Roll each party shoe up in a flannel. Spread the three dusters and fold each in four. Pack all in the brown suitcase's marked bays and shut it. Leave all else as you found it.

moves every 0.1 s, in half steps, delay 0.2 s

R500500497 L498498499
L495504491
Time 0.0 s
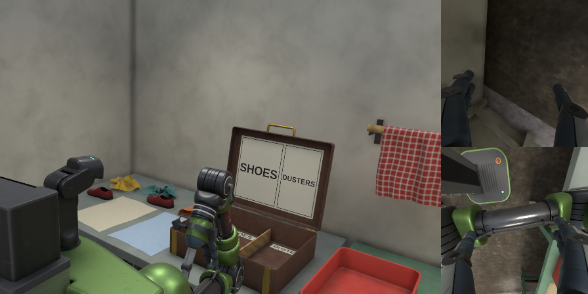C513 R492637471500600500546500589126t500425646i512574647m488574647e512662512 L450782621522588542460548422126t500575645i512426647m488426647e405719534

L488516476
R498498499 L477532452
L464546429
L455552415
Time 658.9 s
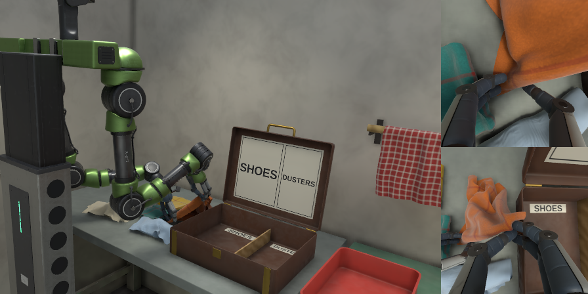C513 R489651642533591525583484447000t500496644i512505647m488502645e422634573 L455683656532595493551477417027t500520645i512480646m488472645e348632643

R495510504 L504504501500480523500t500501501i500500501m500499501
R493510502 L504504501500480523500t500504503i500498502m500497502
R493508502 L503504502501480521500t500502501i500499501
L503506502501482521500
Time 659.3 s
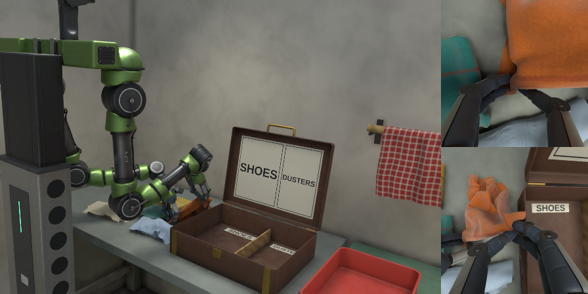C513 R489652643532591525583485446000t500496644i512505647m488502645e421634573 L456685656519598496562485423013t500513643i512486645m488481645e352631644

R496502502 L502504501501488516500t500501500
Lt500501501
hold
Lt500501501i500499501
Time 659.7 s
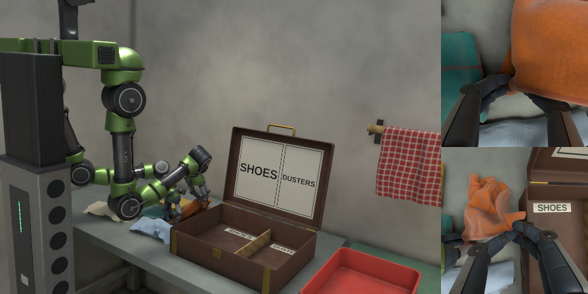C513 R488654643532591525583485446000t500496644i512505647m488502645e421634572 L456685656507600498571494430016t500515644i512485646m488481645e357629645

hold
hold
hold
hold
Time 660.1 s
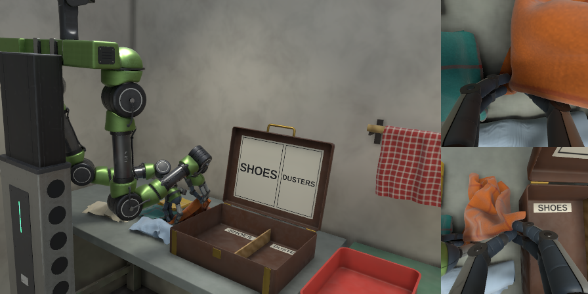C513 R488654643532591525583485447000t500496644i512505647m488502645e421634572 L456685656505600498572494431017t500517645i512485646m488481645e358629645

Lt500499500
Lt500496499i500502500m500500501
L497504500t500491497i500506498m500504499
Lt500488495i500509497m500507498
L498502499t500490496i500508497m500507498
Lt500493497i500506498m500505499
L498500499t500497499m500503500
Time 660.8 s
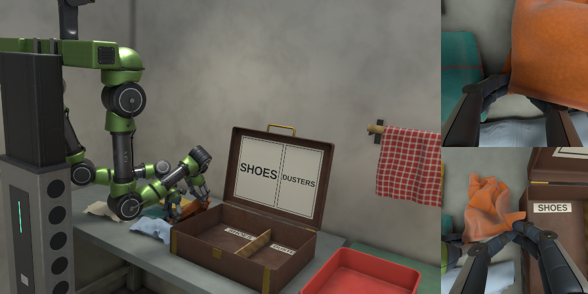C513 R488654643532591525583485447000t500496644i512505647m488502645e421634572 L456685657505600498572495431006t500509643i512489645m488484644e358629645

L498502499t500501501i500502500m500499501
L498504499t500503502i500500501m500497502
Lt500502502
L498506499t500499500i500501500m500499501
Lt500497499i500503500m500500501
L498504499t500495498i500504499m500502500
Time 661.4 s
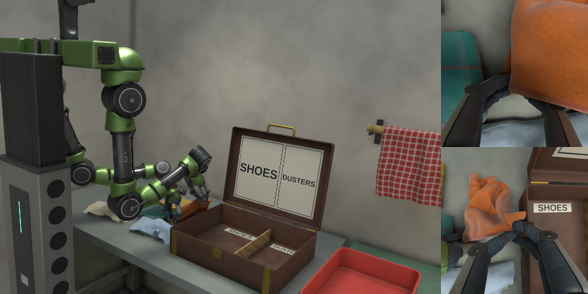C513 R488654643532591525583485446000t500496644i512505647m488502645e421634572 L456686656506600498572494431002t500508643i512492645m488487644e358629645

Lt500494498i500505499m500502500
Lt500493497i500505498m500503500
hold
Lt500493497i500506498m500503500
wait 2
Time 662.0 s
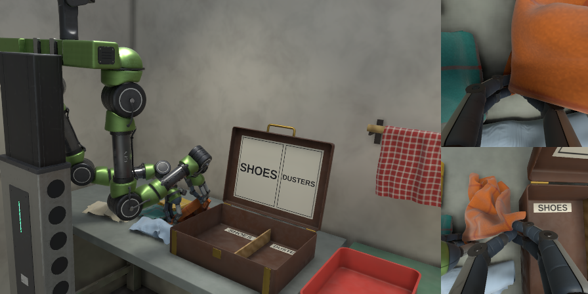C513 R488654643532591525583485447000t500496644i512505647m488502645e421634572 L456686656506600498572494431000t500506643i512493644m488490644e358629645

hold
L498496499
L497492500
L497482500
L497476500t500497499i500504499m500500501
L493470502501498498500t500500501i500502500m500497501
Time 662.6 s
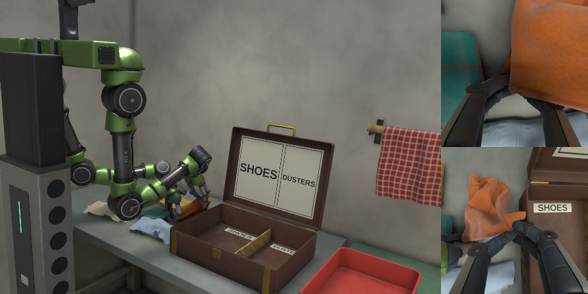C513 R488654643532591525583485446000t500496644i512505647m488502645e421634572 L456685656506600498572494431000t500506643i512493645m488490644e358629645

L491470505502498497500
L487472507504496495500t500499500m500499500
L484474511505496496500t500498499
L484476511505496496500
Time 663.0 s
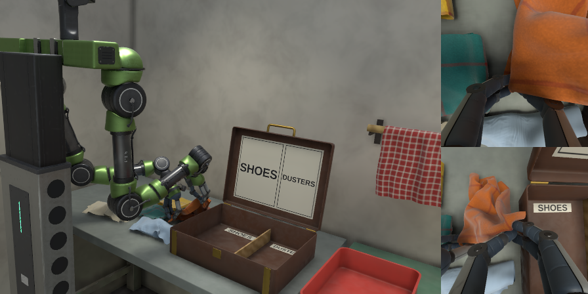C513 R488654643532591525583485446000t500496644i512505647m488502645e421634572 L456680657507600498572494431000t500507644i512493645m488488645e357630645

L486474512505496496500
L484476511504496495500
L483476512504496495500
L483476512504496495500
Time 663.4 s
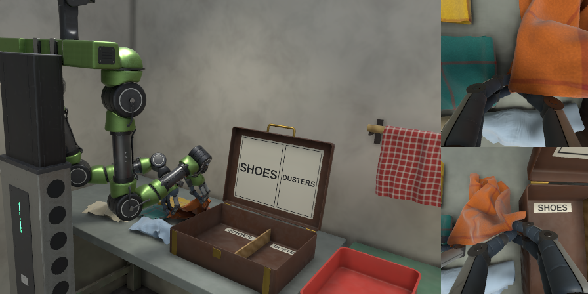C513 R488654643532591525583485447000t500496644i512505647m488502645e421634572 L453676659509600502574494433000t500506644i512493645m488488645e354631644

L486474512505498496500
L488478509504498498500
L489484507504498498500
hold
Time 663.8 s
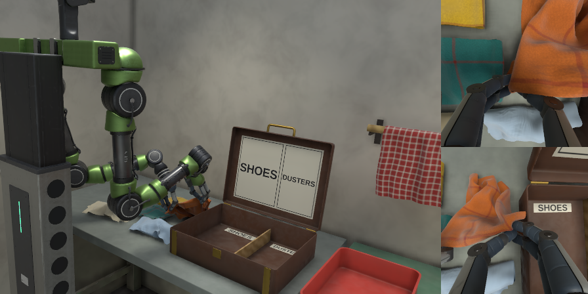C513 R488654643532591525583485447000t500496644i512505647m488502645e421634572 L451672661512599504575494434000t500506643i512493645m488488645e351631643

hold
hold
L498498499
hold
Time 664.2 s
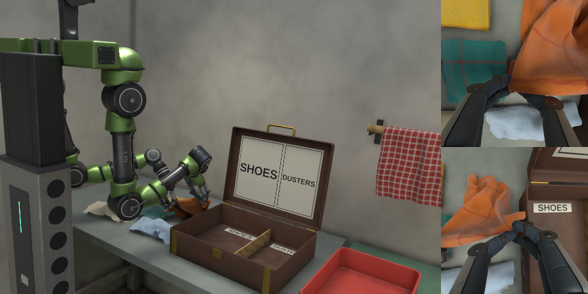C513 R488654643532591525583485446000t500496644i512504647m488502645e421634572 L450671662512599506576494435000t500506643i512493645m488488645e350632643

hold
hold
hold
hold
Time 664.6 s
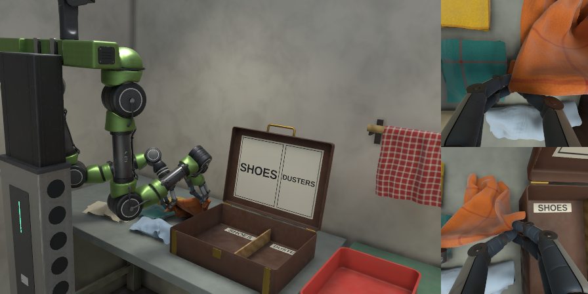C513 R488654643532591525583485446000t500496644i512504647m488502645e421634572 L450671662512599506576494435000t500506643i512493645m488488645e350632643

hold
hold
hold
hold
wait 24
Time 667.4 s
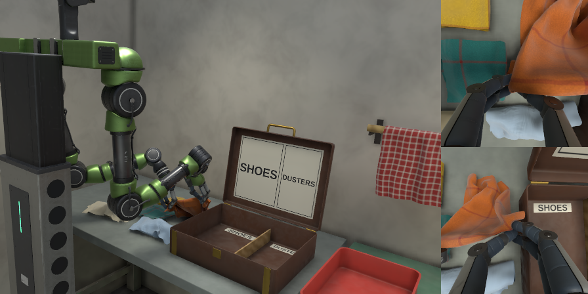C513 R488654643532591525583485446000t500496644i512504647m488502645e421634572 L450671662512599506576494435000t500506643i512493645m488488645e350632643

hold
hold
hold
hold
hold
hold
hold
hold
hold
hold
hold
hold
hold
Lt500498499i500503499m500501500
Lt500497499
hold
hold
Li500504499m500501500
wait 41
R500494500500502500500 L498490503501500498500
R502490501502502501500 L499482507502498497500
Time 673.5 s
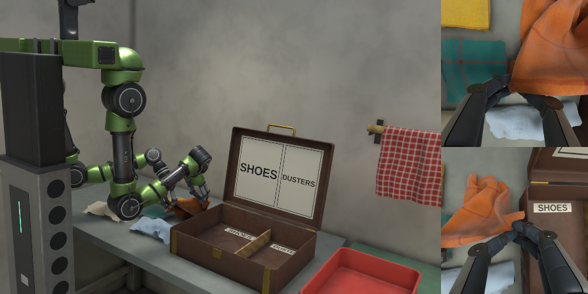C513 R488654643532591525583485446000t500496644i512504647m488502645e421634572 L450671662512599506576494435000t500506644i512493646m488489645e350632643

R502484504503502502500 L500470513506498495500
R504480505505502504500 L502462517509496495500
R505478506505502504500 L504454518512496494500
R505478506505502504500 L504452518512496494500
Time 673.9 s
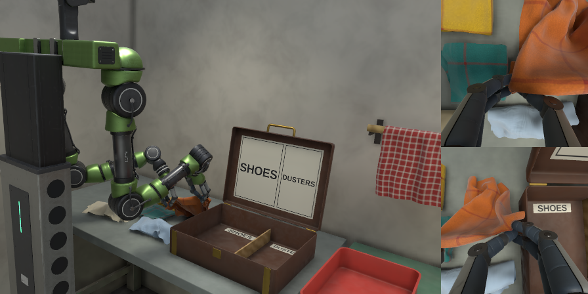C513 R489652644532591526583487446000t500496644i512504647m488502645e421634573 L451667664514599508576495435000t500506644i512493646m488489645e350632643

R505478506504502505500 L503452520512496494500
R505478506504502505500 L503454520512496494500
R505476506504502505500 L503454520512496494500
R505476506505502504500 L503454520511496493500
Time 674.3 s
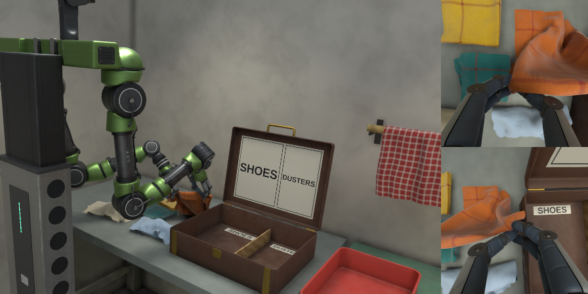C513 R490649645530591528582490444000t500496644i512504647m488502645e424634575 L451659667517597515577496437000t500506644i512493646m488489645e350631643

R505478506505502504500 L503454520511496493500m500501500
R505478506505502504500 L503454520511496493500
R504476508504502505500 L503454520512496494500
R505476506504502505500 L503454520511496496500
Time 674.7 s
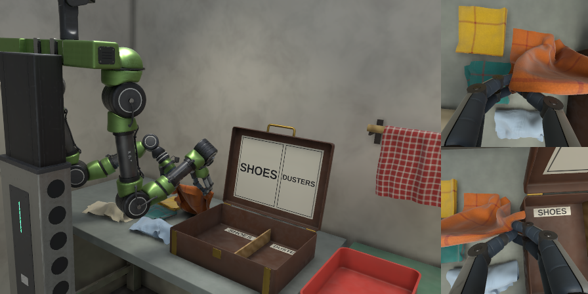C513 R491645646527591530582494443000t500496644i512504647m488502645e427633576 L452652671520595522579497439000t500506644i512493646m488489645e351631644

R505478506505502504500 L503454520511496496500
R505478506505502504500 L504454518512496494500
R504480505503502502500 L501460516509496495500
R502484504503502502500 L499470512508498496500
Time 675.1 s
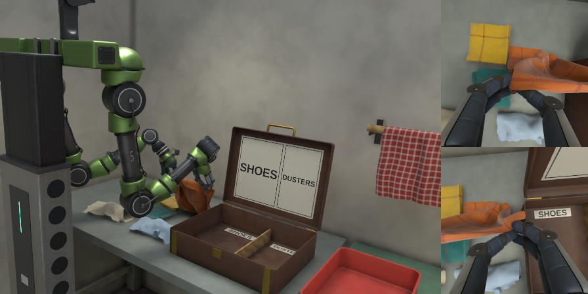C513 R492641648525591532581498442000t500496644i512504647m488502645e430633578 L453644675522593529580499440000t500506644i512493646m488490645e353631644

L498482506
hold
hold
L497498500
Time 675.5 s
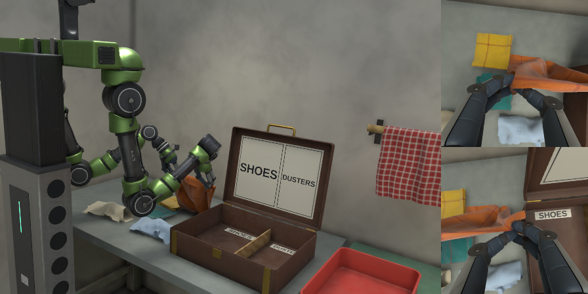C513 R493639648524591533581500441000t500496644i512504647m488502645e432633579 L454639677524591533581500441000t500506644i512493646m488490645e355630645

hold
hold
Lt500496499
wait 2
Li500505499
Li500505498
hold
Lt500496498m500501500
Li500505498
R497494500 L497496500
R497484500e503486502 L497486500e500486500
R498468499e503470502 L497468500e499470502
